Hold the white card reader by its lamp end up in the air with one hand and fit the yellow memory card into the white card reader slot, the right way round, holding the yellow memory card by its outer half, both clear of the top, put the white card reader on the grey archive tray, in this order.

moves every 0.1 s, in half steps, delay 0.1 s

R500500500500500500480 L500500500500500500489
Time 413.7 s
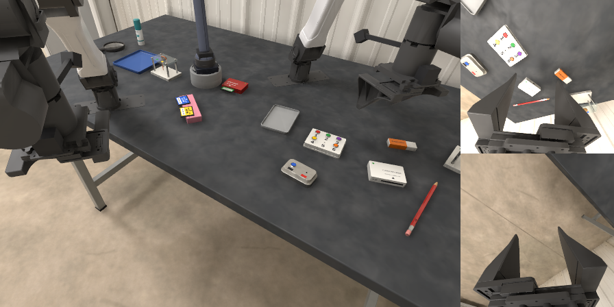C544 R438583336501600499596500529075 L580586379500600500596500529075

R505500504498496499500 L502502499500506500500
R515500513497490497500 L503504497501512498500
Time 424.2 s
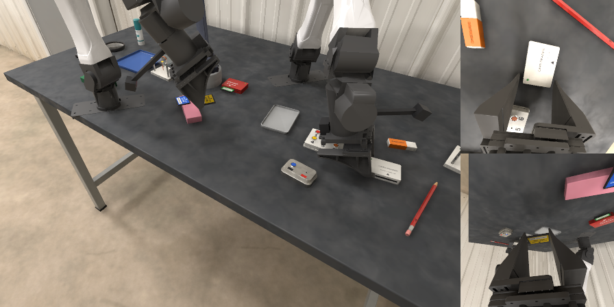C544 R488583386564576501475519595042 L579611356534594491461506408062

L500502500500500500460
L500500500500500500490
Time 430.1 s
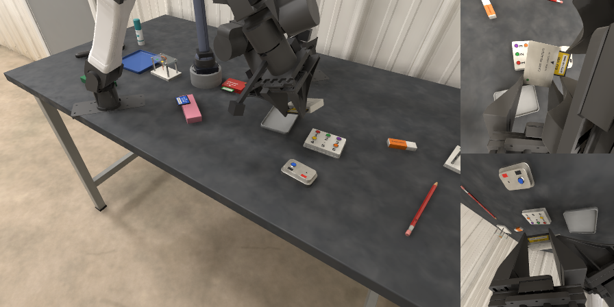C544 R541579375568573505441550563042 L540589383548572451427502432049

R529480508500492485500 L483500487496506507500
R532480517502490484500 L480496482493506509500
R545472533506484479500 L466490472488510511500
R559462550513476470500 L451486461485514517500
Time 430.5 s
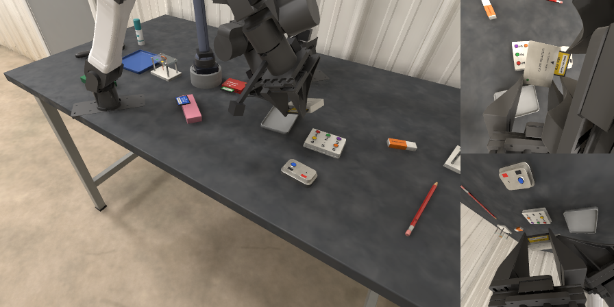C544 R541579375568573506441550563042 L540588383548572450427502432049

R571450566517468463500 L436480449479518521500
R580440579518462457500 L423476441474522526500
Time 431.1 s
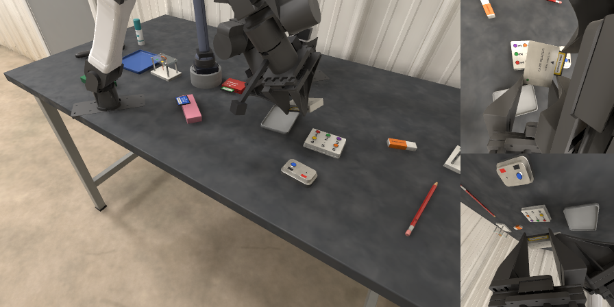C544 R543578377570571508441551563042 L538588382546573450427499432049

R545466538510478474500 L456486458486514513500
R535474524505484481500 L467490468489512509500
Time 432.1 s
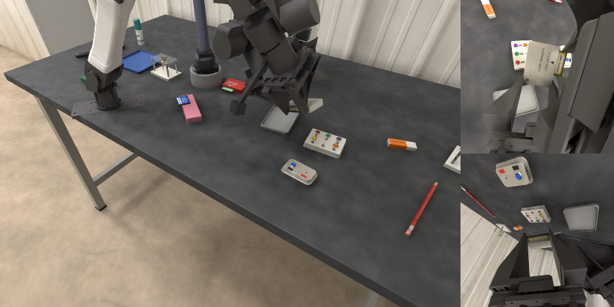C544 R541579375568573506442550564042 L540588383548572451427502431049

R504496493494500498500 L500498500
hold
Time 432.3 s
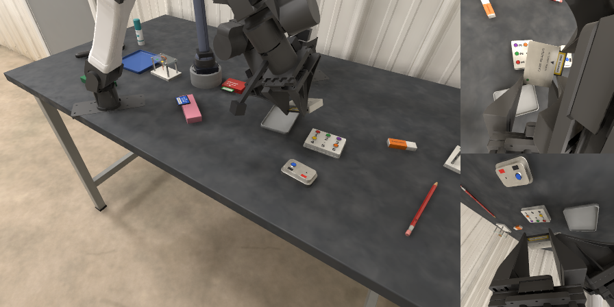C544 R541579375569572506442550564042 L540588383548572450427502432049

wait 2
R503498490494502498510
R503498490494500498507
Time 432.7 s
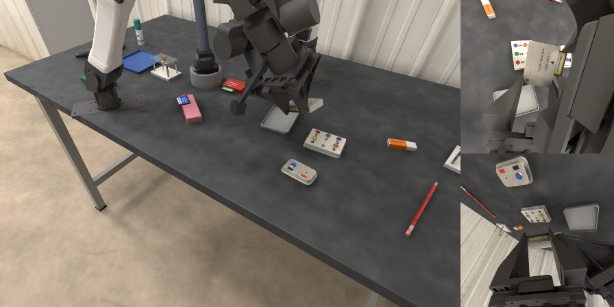C544 R541579375569572506442550564042 L540588383548572451427502432049

hold
L502498501500500500500
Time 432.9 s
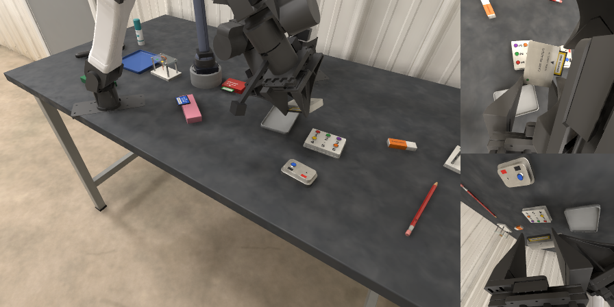C544 R541579374569572505442551564049 L540588383548572451427502432049

R500498494
R492498485496502501500
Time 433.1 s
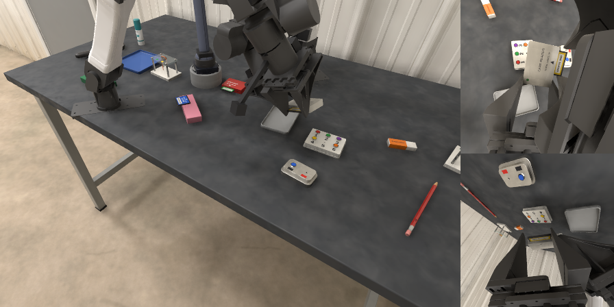C544 R541579374569572505442551563049 L540588383548573451427502432049

R480498474
R463496446496506499500 L504500501499494504500
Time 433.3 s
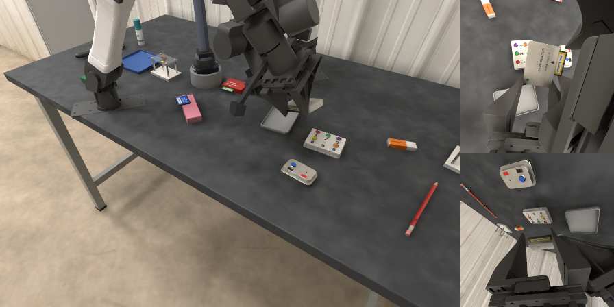C544 R540579373569573504442551563049 L540588383548573451427501432049

R450496419496512499500 L506504502500486508500
R444496403498518499500 L506508500498476516500
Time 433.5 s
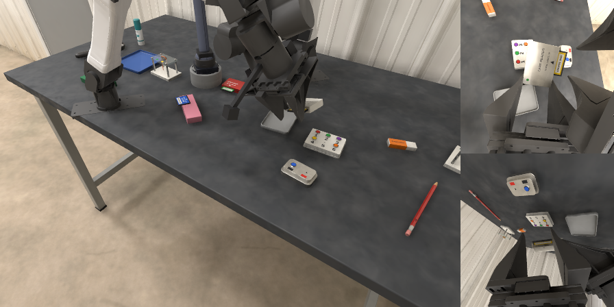C544 R535579365569572501444552565049 L540589383548574453430500429049

R445500399500520500506 L506510500496468520500
R443500399500522500500 L508510502496464522500
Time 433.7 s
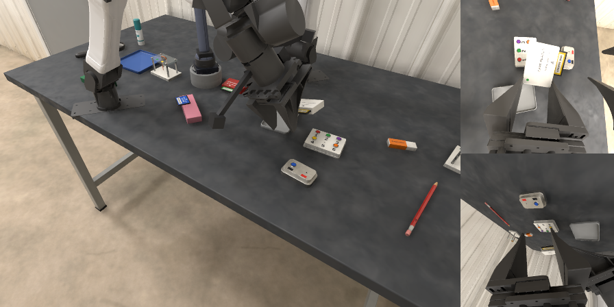C544 R531579358569572497448552567050 L541589383547576456435496424049

R442502405500524500500 L507510504496464522500
R439502406500524500500 L507508504498464522500
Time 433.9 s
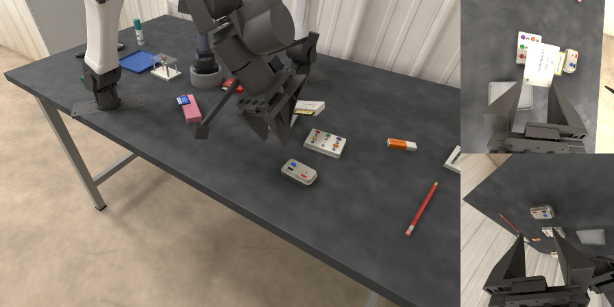C544 R524579346568572491454552572055 L541591384546580462448490415049

R437502407500526500500 L505508505498462520500
R432498408500526500500 L505506505497462518500
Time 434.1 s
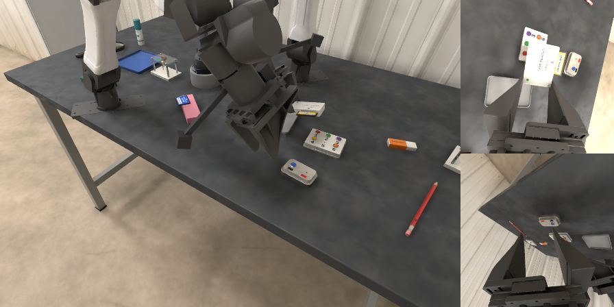C544 R518579338567573485460552575055 L542592384545583467459486410049

R430498410500526500500 L504508507497462518500
R426500417500526500500 L504506507497462518500
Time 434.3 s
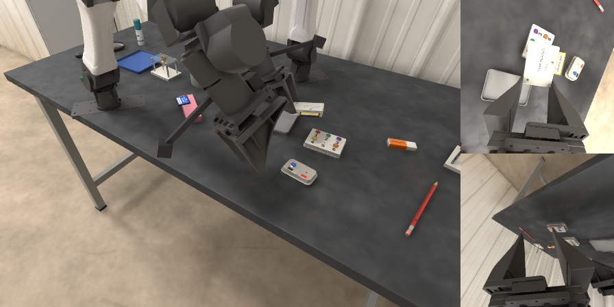C544 R513579331566572481465553577055 L542592385544585471469484406049

R428500425502524501500 L502506509497460518500
R438500439502520501500 L500506508498460516500
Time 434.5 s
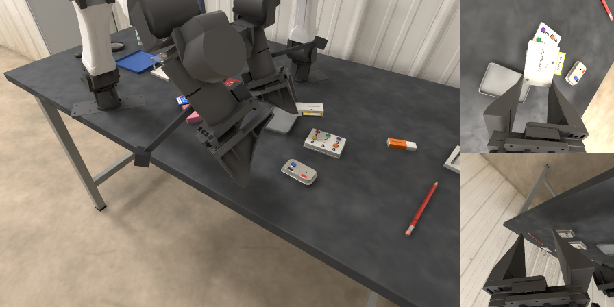C544 R506579323565572476471553580055 L542593385542587476482482403049

R453500453500516500500 L499506510500460515500
R470502473500510500500 L499504510500460515500
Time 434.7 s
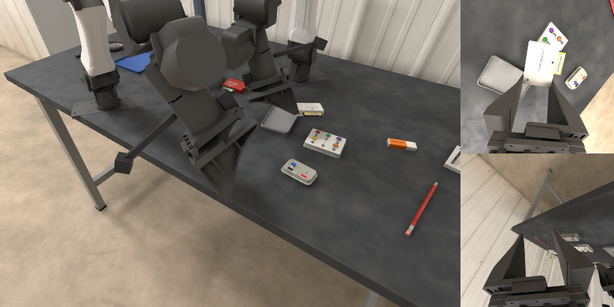C544 R500579317563572471477553582055 L542594387540590482499481402049

L497504510500460515500
L495502509499460512500
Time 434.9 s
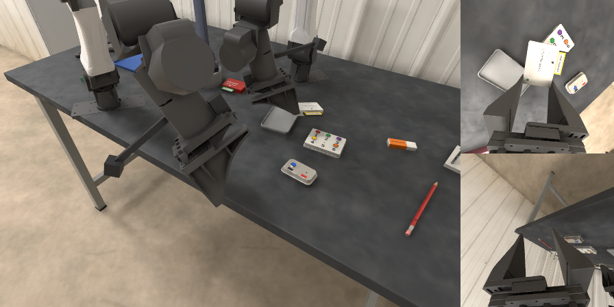C544 R498579316562572470478553582055 L542594388537592487513481403049

L495502511499458512500
L493500510501458511500
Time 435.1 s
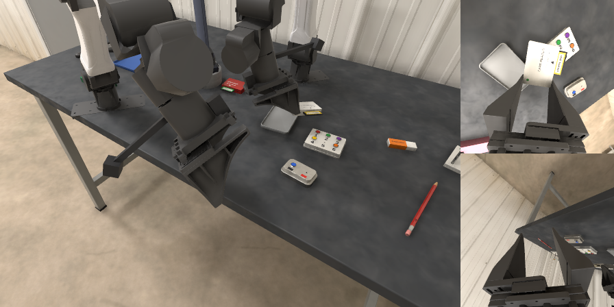C544 R498579315562572470478553582055 L541594389535593492527482405049

L493500510501458511500
L492500508501458511500
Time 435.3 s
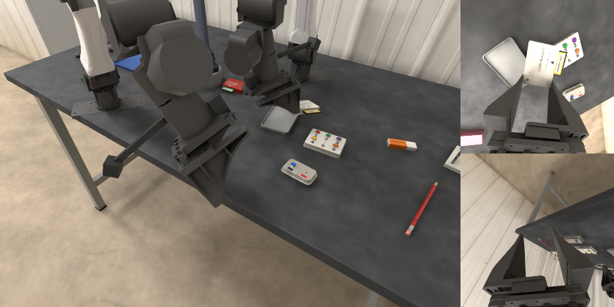C544 R498579315562572470478553582055 L540594390532595497540483410049

L492500508502458509500
L490500507502458509500
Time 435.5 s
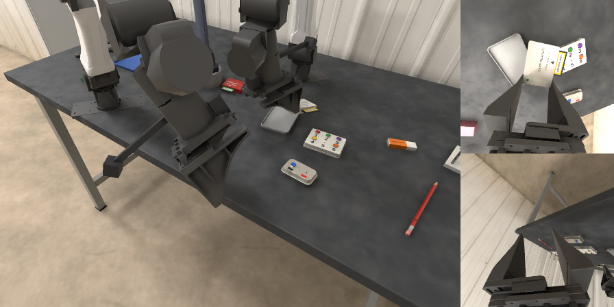C544 R498579315562572470478553582055 L539595390529596502553485417049

L489498509502458507500
L487498509504458507500
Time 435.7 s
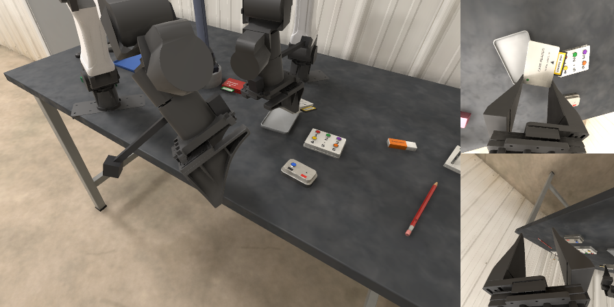C544 R498579315562572470478553582055 L539595391527596505562487422049

L487498509505458505500
L488498507505458505500
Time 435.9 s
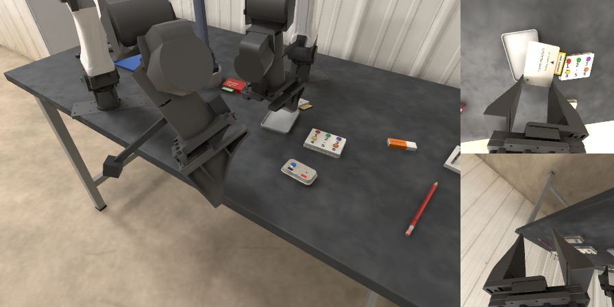C544 R498579315562572470478553582055 L537594392522597511574490434049

L488502507507458504500
L488516507515464500500
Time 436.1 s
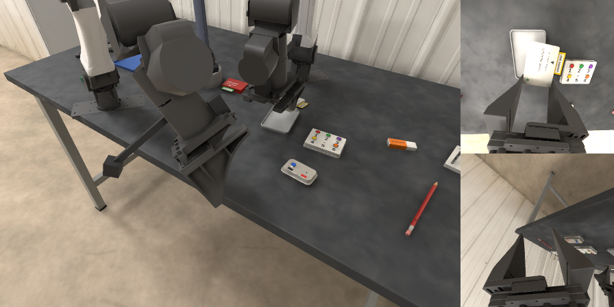C544 R498579315562572470478553582055 L536594392519597515583492445049

L488530505522472496500
L493536504523482492500
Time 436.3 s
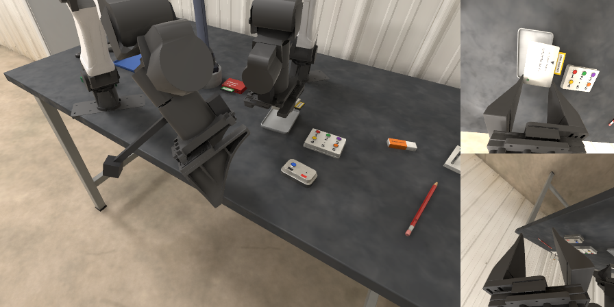C544 R498579315562572470478553582055 L534597393518596523588495453049

L497534503519492493500
L501520504512498495500
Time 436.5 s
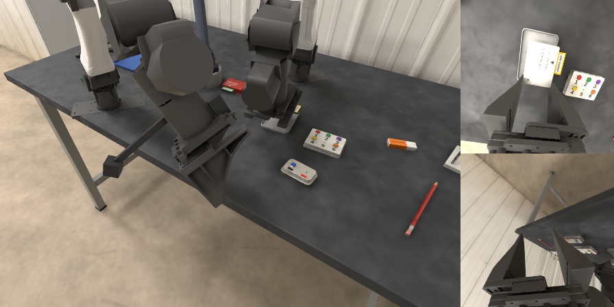C544 R498579315562572470478553582055 L534600393519594529589495455049

hold
hold
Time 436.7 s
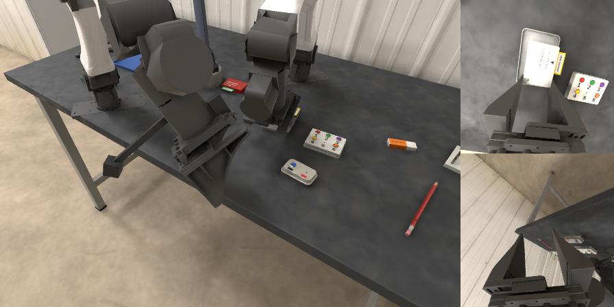C544 R498579315562572470478553582055 L534602393520593532589496455049

hold
L502512515504498501500
L506524524508496502500
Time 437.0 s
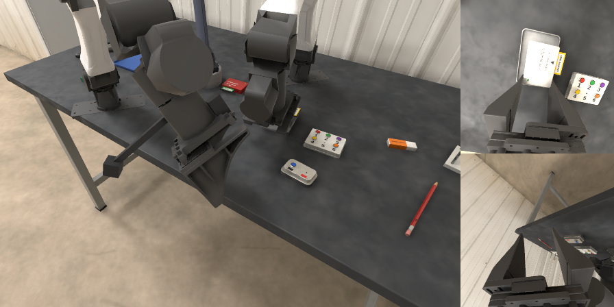C544 R498579315562572470478553582055 L534602393520593532589496455049

L505526520
L501522511
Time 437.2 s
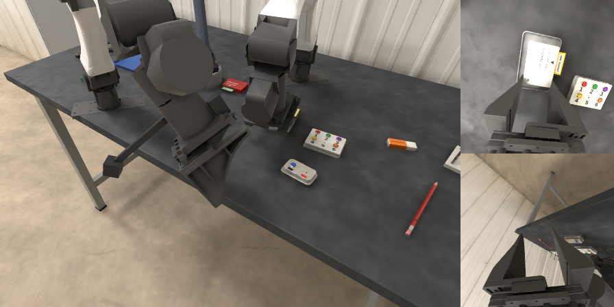C544 R498579315562572470478553582055 L534604395519592534590497456049

L501518504
L501514502
